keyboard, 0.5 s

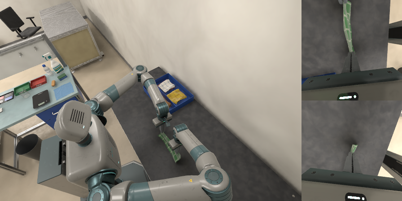R 40 1035 397, -8 100 -5, -85 -9 -51, 2. L -54 1034 556, -8 100 -5, -86 -9 -51, 2. Base. Camera 1150, -10 77 63, 99 13 0

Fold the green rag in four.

R> d23 f13 w14 k3 j5 x2 L> d23 f13 w13 k3 j5
